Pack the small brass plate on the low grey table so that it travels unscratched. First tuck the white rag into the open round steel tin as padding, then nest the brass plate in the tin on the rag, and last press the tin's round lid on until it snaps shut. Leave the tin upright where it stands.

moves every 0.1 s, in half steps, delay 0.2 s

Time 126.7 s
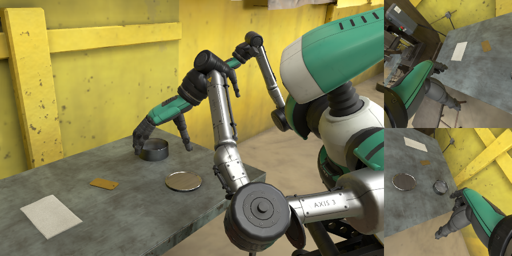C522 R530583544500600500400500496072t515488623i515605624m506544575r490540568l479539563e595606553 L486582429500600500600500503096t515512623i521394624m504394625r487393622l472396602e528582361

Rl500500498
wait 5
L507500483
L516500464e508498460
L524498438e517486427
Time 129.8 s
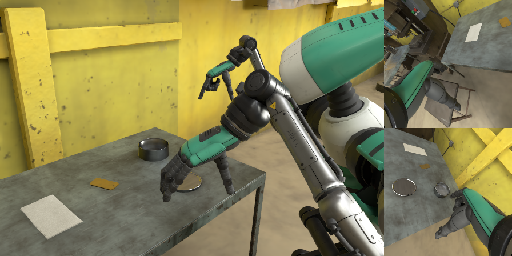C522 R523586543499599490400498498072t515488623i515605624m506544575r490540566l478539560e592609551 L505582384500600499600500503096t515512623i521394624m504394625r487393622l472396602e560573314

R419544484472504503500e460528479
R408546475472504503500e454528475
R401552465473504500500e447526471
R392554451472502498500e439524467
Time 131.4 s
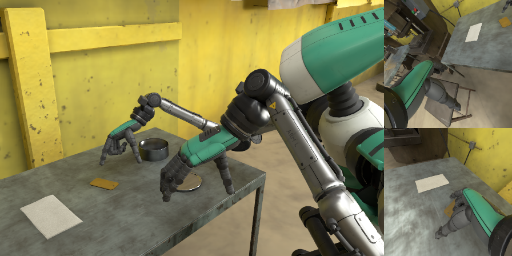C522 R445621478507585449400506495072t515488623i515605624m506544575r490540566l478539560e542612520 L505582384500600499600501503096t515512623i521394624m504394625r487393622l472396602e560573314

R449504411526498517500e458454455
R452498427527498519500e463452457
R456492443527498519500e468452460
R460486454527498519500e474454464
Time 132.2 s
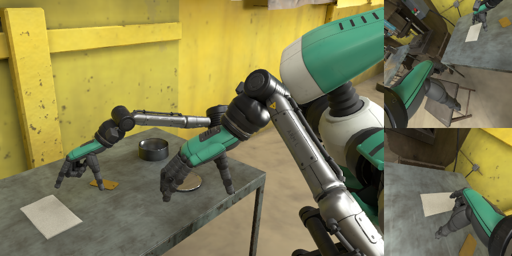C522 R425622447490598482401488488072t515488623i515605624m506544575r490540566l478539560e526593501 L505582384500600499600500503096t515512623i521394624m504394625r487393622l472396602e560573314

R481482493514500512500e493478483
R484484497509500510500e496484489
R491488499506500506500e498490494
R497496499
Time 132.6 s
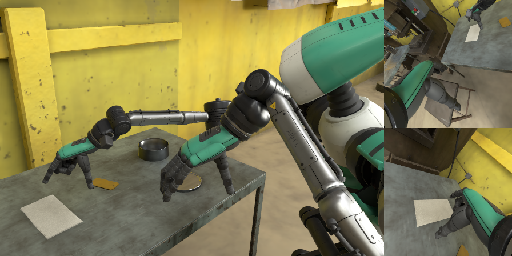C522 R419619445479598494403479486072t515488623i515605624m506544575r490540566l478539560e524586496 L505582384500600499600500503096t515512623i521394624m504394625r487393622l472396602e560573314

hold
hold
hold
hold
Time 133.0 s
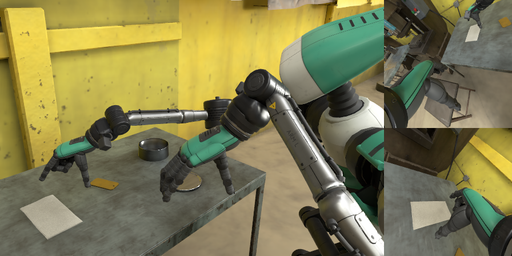C522 R417617445477597497404476485072t515488623i515605624m506544575r490540566l478539560e524585495 L505582384500600499600500503096t515512623i521394624m504394625r487393622l472396602e560573314

hold
R493514498t500502501i500492502
R487530494t500508502i500486502
R482544491500498500500t500512501i500484501
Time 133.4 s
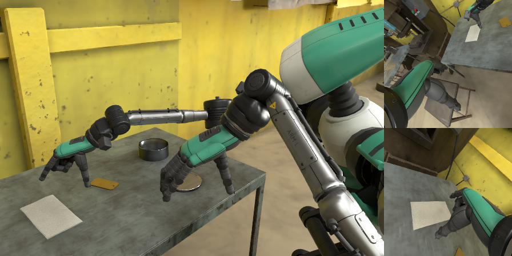C522 R417617445476597497404476486072t515488623i515605624m506544575r490540566l478539560e524585496 L505582384500600499600501503096t515512623i521394624m504394625r487393622l472396602e560573314

R478548490t500513501i500488500
R481542492i500490500
R487530494i500489500
R494516495t500503498i500495500
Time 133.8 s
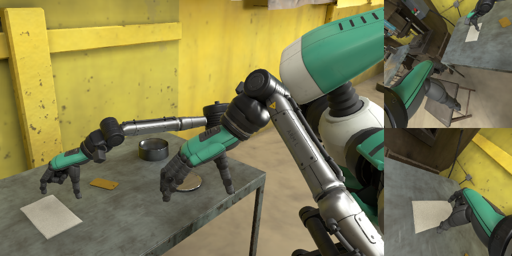C522 R413627443477597496404477485049t515502627i515587625m506544575r490540566l478539560e523587489 L505582384500600499600500503096t515512623i521394624m504394625r487393622l472396602e560573314

R497504499t500507499i500495500
Rt500510500i500498500
R501498502t499500500
Rt500510499i501488498m500500498r500501499l500501498
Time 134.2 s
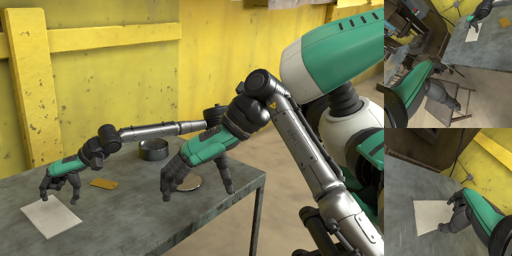C522 R412630442477597496404476485038t515508624i515578626m506544575r490540566l478539560e523587484 L505582384500600499600501503096t515512623i521394624m504394625r487393622l472396602e560573314

Rt500501500i500499500m500500499r500501500l500500499
Rt500504500
Rt500501500m500500501r500500501
R500502500
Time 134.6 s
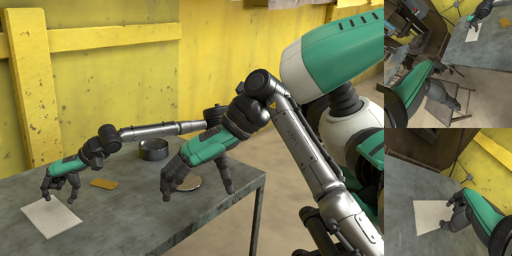C522 R412630442476597496404476485029t515514624i516573625m506544573r490541565l478539559e523587484 L505582384500600499600500503096t515512623i521394624m504394625r487393622l472396602e560573314

R501506497t500502500i500501500
R503508495
R503508495
R501508497
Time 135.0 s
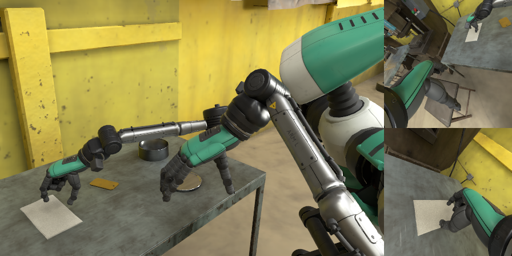C522 R412631442476597496404476485029t515516624i515577626m506544574r490540566l478539559e524587484 L505582384500600499600500503096t515512623i521394624m504394625r487393622l472396602e560573314

R501508497
R501508496
R503508495
R503508497
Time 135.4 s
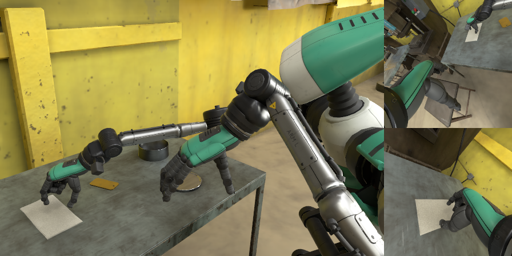C522 R412632441476597496404476485029t515516624i515577626m506544574r490540566l478539559e524588483 L505582384500600499600500503096t515512623i521394624m504394625r487393622l472396602e560573314

R502508499
R500510500
R500510500
R500510500
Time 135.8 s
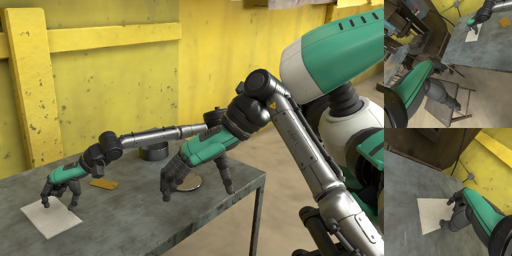C522 R412634441476597496404476485029t515516624i515577626m506544574r490540566l478539559e524589483 L505582384500600499600500503096t515512623i521394624m504394625r487393622l472396602e560573314

R500508500
R500508500
R500508500
R501510502
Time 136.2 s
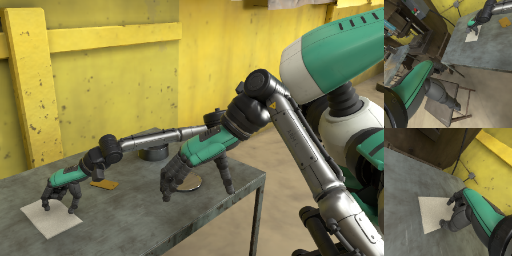C522 R412637441476597496404476485029t515516624i515577626m506544574r490540566l478539559e524590482 L505582384500600499600500503096t515512623i521394624m504394625r487393622l472396602e560573314

R503510501
R503510501
R500508500
R500498500
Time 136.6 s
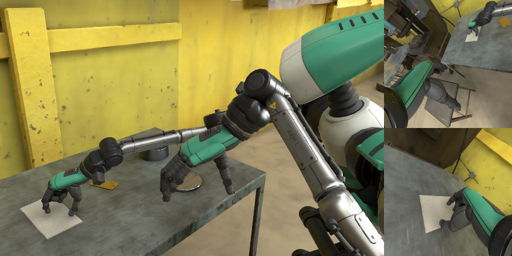C522 R412639441476597496404476485029t515517624i515577626m506544574r490540566l478539559e524590481 L505582384500600499600500503096t515512623i521394624m504394625r487393622l472396602e560573314

Rt500499500
hold
hold
hold
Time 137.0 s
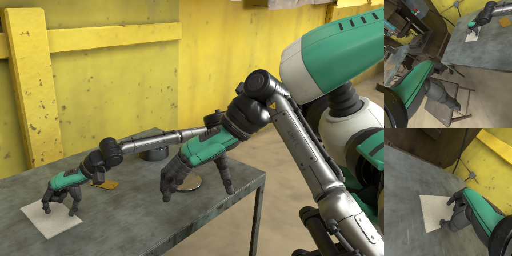C522 R412639441477597496404476485029t515517624i515577626m506544574r490540566l478539559e524590481 L505582384500600499600500503096t515512623i521394624m504394625r487393622l472396602e560573314

hold
R503500501
R516500499
R535500497
R549502497
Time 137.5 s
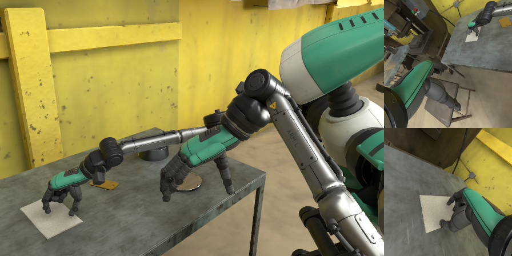C522 R413639441476597496404476485029t515516624i515577626m506544574r490540566l478539559e524591481 L505582384500600499600501503096t515512623i521394624m504394625r487393622l472396602e560573314

R556502497
R558502496
R558502496500500500500
R558504496
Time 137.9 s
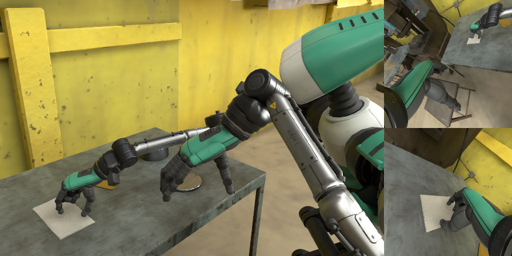C522 R423639440476597496404476485028t515517624i515577626m506544574r490540566l478539559e526596495 L505582384500600499600501503096t515512623i521394624m504394625r487393622l472396602e560573314

R556504497
R547502497
R537502497t501497501
R520502498
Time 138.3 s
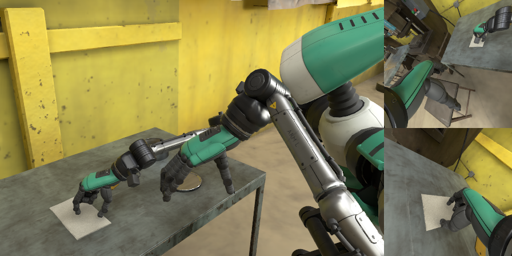C522 R435639440475597496404475485027t515518624i515577626m506544574r490540566l478539559e530601505 L505582384500600499600500503096t515512623i521394624m504394625r487393622l472396602e560573314

R508502499t501496501
hold
Rt500496500
R500498500500502500500t500494500i500502500
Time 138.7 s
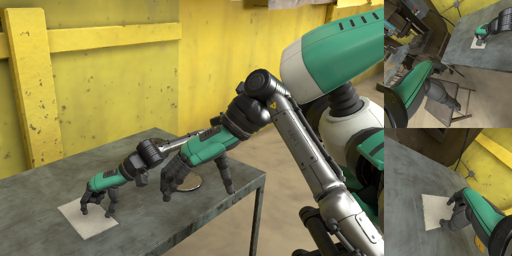C522 R439639440476597496404476485028t516518625i515577626m506544574r490540566l478539559e531602509 L505582384500600499600501503096t515512623i521394624m504394625r487393622l472396602e560573314

R498486501497508499500t500487500i500508500
R494474500496516495500t500480499i500513500
R490474501496524493500t500481499i500516500
R488482502496532493500t500485499i500517499
R489490504495536491500t500492500
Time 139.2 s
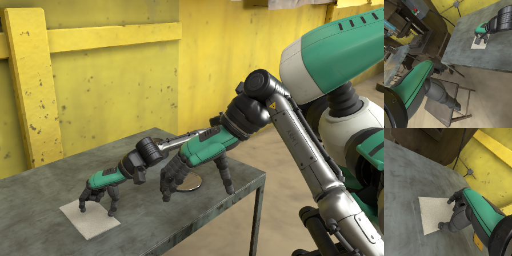C522 R438637440477597496403477491044t515505625i515585626m506544574r490540566l478539559e531601507 L505582384500600499600500503096t515512623i521394624m504394625r487393622l472396602e560573314

R489492504493536492500
R489496504493536492500
R487498504495536491500t500501500
R486498502495536491500
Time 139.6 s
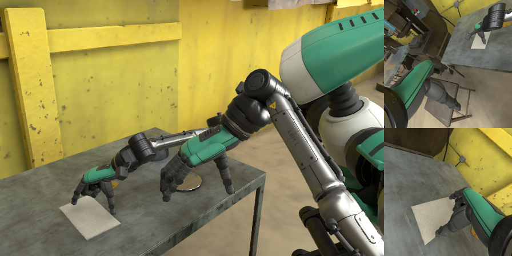C522 R436634441483598497403484515067t515490624i515601625m506544574r490540566l478539559e528599500 L505582384500600499600500503096t515512623i521394624m504394625r487393622l472396602e560573314

R489498504495534491500
R489498504495534491500
R489500504495536491500
R489498504496536493500
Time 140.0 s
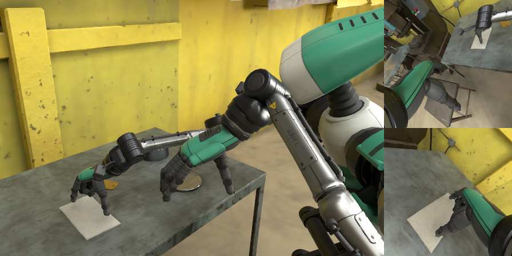C522 R433634441489599497409491540066t515492624i515602625m506544574r490540566l478539559e526596489 L505582384500600499600501503096t515512623i521394624m504394625r487393622l472396602e560573314

R490500503496532493500e495458439
R494498502498520494500e497466459
R497496503499508498500
R501500502
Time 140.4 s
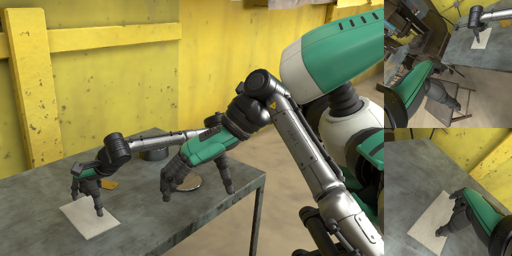C522 R431634442494600495422499562066t515491624i515602625m506544574r490540566l478539559e525590477 L505582384500600499600500503096t515512623i521394624m504394625r487393622l472396602e560572314

hold
hold
hold
R500504500
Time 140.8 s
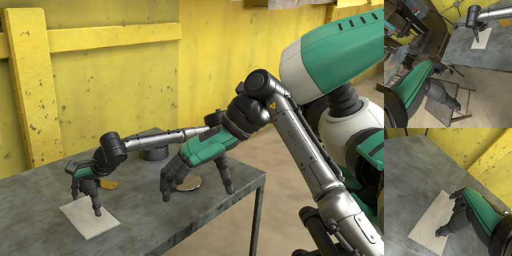C522 R430634442495600495424500565066t515491624i515602625m506544574r490540566l478539559e525588475 L505582384500600499600501503096t515512623i521394624m504394625r487393622l472396602e560573314

R501508502
R503508501e500498506
R503508501e498496507
R501506502
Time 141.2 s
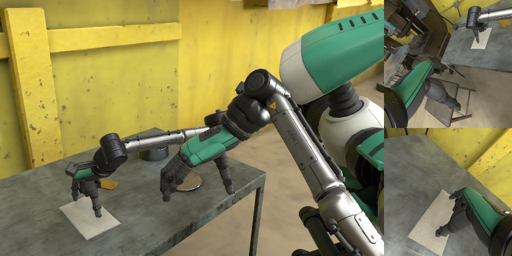C522 R430635442495600495424500565066t515491624i515602625m506544574r490540566l478539559e525588475 L505582384500600499600500503096t515512623i521394624m504394625r487393622l472396602e560573314

R503508501
R503508501
R503508501
R500508500
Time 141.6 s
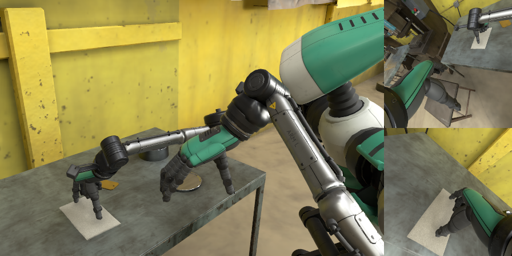C522 R431637443495600495424500565066t515491624i515602625m506544574r490540566l478539559e524588476 L505582384500600499600500503096t515512623i521394624m504394625r487393622l472396602e560573314

R500510500
R500510500
R500510500
R500508500
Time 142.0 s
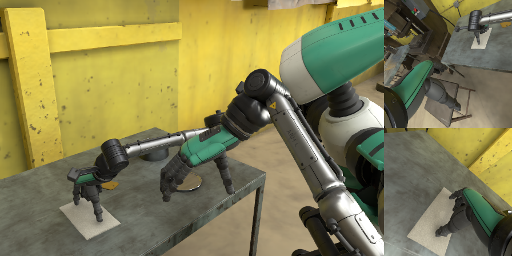C522 R431639443495600495424500565066t515491624i515602625m506544574r490540566l478539559e525589476 L505582384500600499600501503096t515512623i521394624m504394625r487393622l472396602e560573314

R502508499
R502508499
R500510500
R500498500
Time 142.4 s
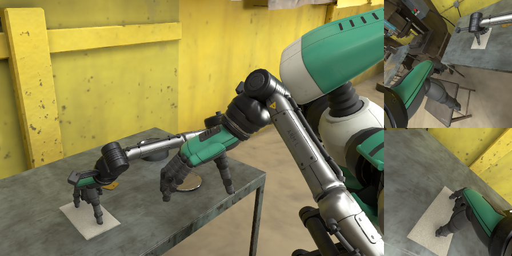C522 R431641443495600495424500565066t515492624i515602625m506544574r490540566l478539559e525590475 L505582384500600499600501503096t515512623i521394624m504394625r487393622l472396602e560573314

hold
R500500500
hold
hold
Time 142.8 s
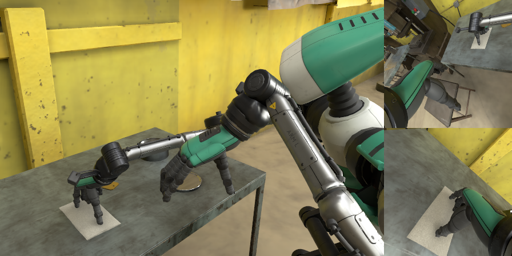C522 R431641443495600495424500565067t515491624i515602625m506544574r490540566l478539559e525590475 L505582384500600499600500503096t515512623i521394624m504394625r487393622l472396602e560573314

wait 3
R500502500t499501500
R500504500
hold
Rt500502500
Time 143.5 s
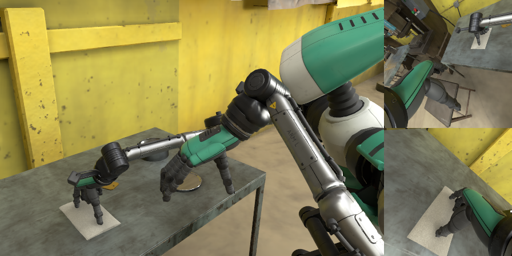C522 R431641443495600495424500565066t515491624i515602625m506544574r490540566l478539559e525590475 L505582384499600499600501503096t515512623i521394624m504394625r487393622l472396602e560573314

R501504502t500504502i500498501
Rt500510502i500490501
R501506502t500515501i500486501
Rt500512500
R500506500t500509500i500490500
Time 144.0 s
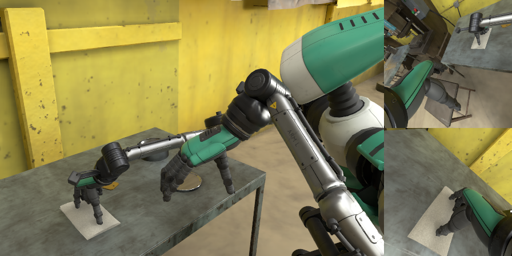C522 R431641443495600495424500565060t515495625i515597626m506544574r490540566l478539559e525590475 L506582384499600499600501503096t515512623i521394624m504394625r487393622l472396602e560573314

Rt500511500i500489500
Rt500513500i500489500
Rt501513500i501491500m500500499r500500499
R501506502t502529496i503475496m500500497r500500497l501501498
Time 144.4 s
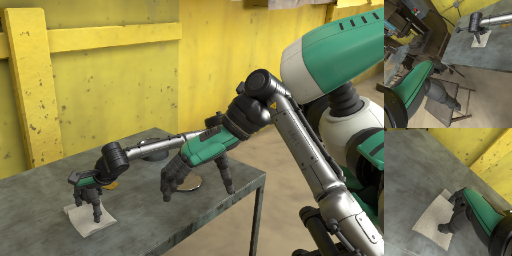C522 R431641443495600495424500565043t515506625i515584626m506544574r490540566l478539559e525590475 L506582384499600499600501503096t515512623i521394624m504394625r487393622l472396602e560573314

Rt503543488i505461487
Rt503539487i504464487m500500497r500500497l501501497
Rt502528487i503475488m500500497r500500497
Rt502524489m500500497l500500498
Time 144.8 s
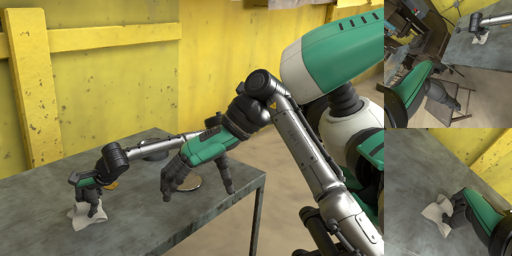C522 R431641443495600495424500565000t517538620i519555620m506544572r490540563l479540557e525590475 L505582384500600499600500503096t515512623i521394624m504394625r487393622l472396602e560573314

Rt501525488i501476488m500500497r500500497l500500498
R500504500t503527487i504475487m500500497l500500498
Rt503528486i504473486m500500497r500501497l500501498
Rt503530485i505472485m500500497l500501498
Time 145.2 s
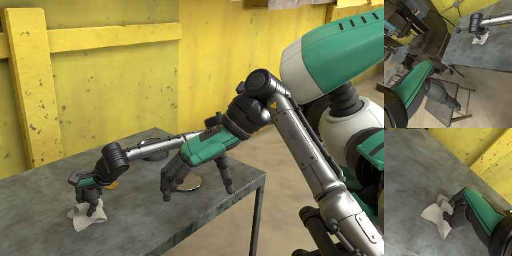C522 R431641443495600495424500565000t517538621i518555622m506544568r490540560l479540555e525590475 L505582384499600499600501503096t515512623i521394624m504394625r487393622l472396602e560573314

Ri506471484m500500497r500501498l500501498
Rt504531484i506470483r500501498l500501498
Rt504532484m500501498
Rr499501499
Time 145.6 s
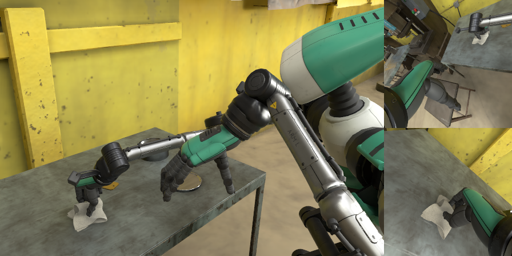C522 R431641443495600495424499565000t516539621i517555622m506544564r490541557l478541552e525590475 L506582384499600499600501503096t515512623i521394624m504394625r487393622l472396602e560573314

Ri507469482r499501499
Rt505532483i507468482
R500500500500500500500t505533482
R500488500
R501474502i507467481
R503442501t505534481i507467480
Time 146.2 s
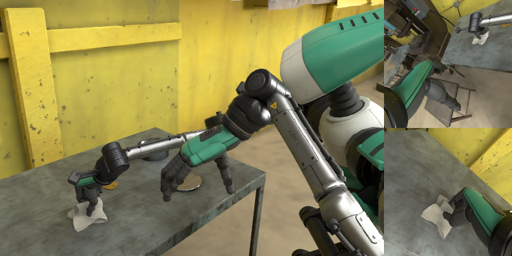C522 R431640443495600495424499565000t516539622i516555623m506545563r490543556l478542551e525590475 L506582384499600499600501503096t515512623i521394624m504394625r487393622l472396602e560573314

R503412503t505535481
R507402515i507467480
R514404531503498501500
R523428560503494501500i507466479
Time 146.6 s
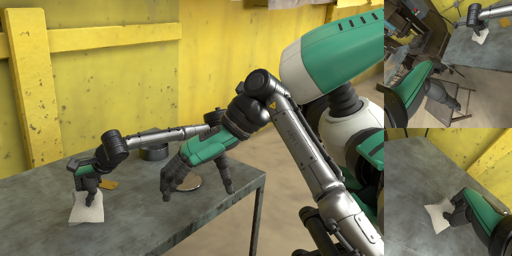C522 R431630443494600495424499565000t516538622i517555624m506545563r490543556l478542551e524587478 L505582384499600499600501503096t515512623i521394624m504394625r487393622l472396602e560573314

R534454581505492503500t505536480e508506611
R541482596505492503500
R542494600505490503500
R543502602504490501500
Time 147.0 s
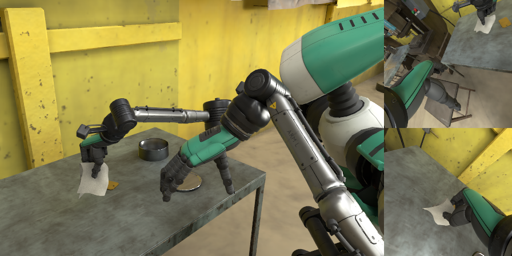C522 R435614454493600497422496562000t516539623i517555624m506545563r490543556l478542551e523585493 L505582384500600499600500503096t515512623i521394624m504394625r487393622l472396602e560573314

R543502602505490503500
R543502602505490503500e553508601
R543502602505490503500
R543502602505492503500
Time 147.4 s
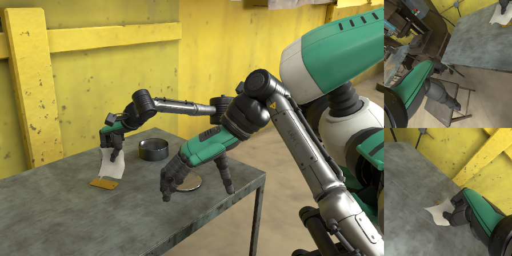C522 R443614475490599500418492556000t516539623i517555624m506545563r490543556l478542551e530589517 L505582384500600499600500503096t515512623i521394624m504394625r487393622l472396602e560573314

R542500600505492503500
R542500600505490503500
R542500600505490503500e582484573
R543500602505490503500
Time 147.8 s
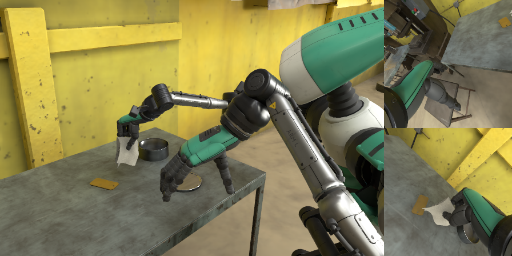C522 R451614496487599503415487550000t516539623i517555624m506545563r490543556l478542551e543590536 L505582384500600499600500503096t515512623i521394624m504394625r487393622l472396602e560573314

R543498602505490503500
R544500597505490503500
R543500595506492505500
R535500583503492503500
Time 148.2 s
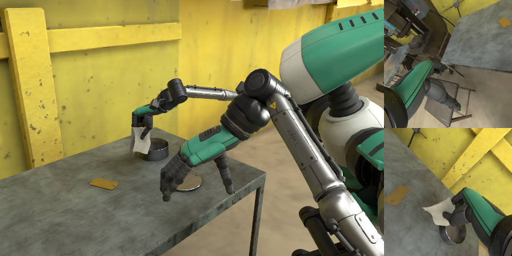C522 R459614518484599505411483543000t516539623i516556624m506545563r490543556l478542551e560586550 L505582384500600499600500503096t515512623i521394624m504394625r487393622l472396602e560573314

R527500565503494501500
R518498543503496501500
R512500525i508465478
R506500513
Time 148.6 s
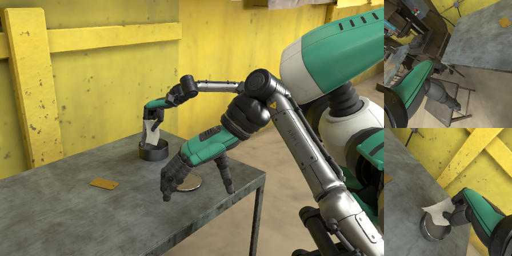C522 R466614535482598507410480538000t517539623i516556624m506545563r490543556l478542551e576580557 L505582384500600499600501503096t515512623i521394624m504394625r487393622l472396602e560573314

hold
hold
hold
hold
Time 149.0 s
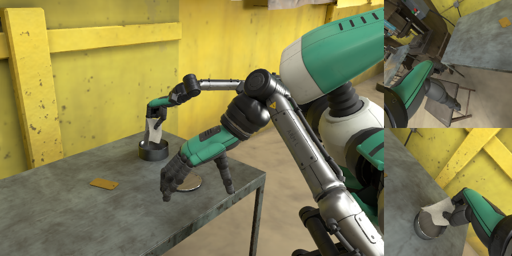C522 R468614539481598508409480537000t517539623i516556624m506545563r490543556l478542551e579579558 L505582384500600499600500503096t515512623i521394624m504394625r487393622l472396602e560573314

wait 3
R490516503
R479534507
R471548509
R472548505
R484538484
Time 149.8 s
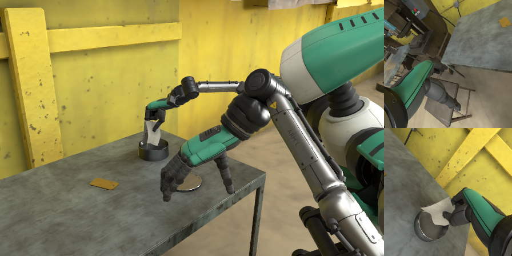C522 R466618539481598508409480537000t517539623i516556624m506545563r490543556l478542551e577580557 L505582384499600499600501503096t515512623i521394624m504394625r487393622l472396602e560573314

R500524462501500502500
R525512460
R542508474
R549506501
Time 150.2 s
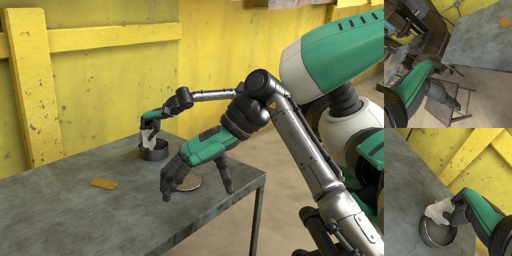C522 R462626537481598508409480537000t517539623i516556624m506545563r490543556l478542551e573584556 L505582384500600499600500503096t515512623i521394624m504394625r487393622l472396602e560573314

R541506525
R524508543
R501508548
R477508541
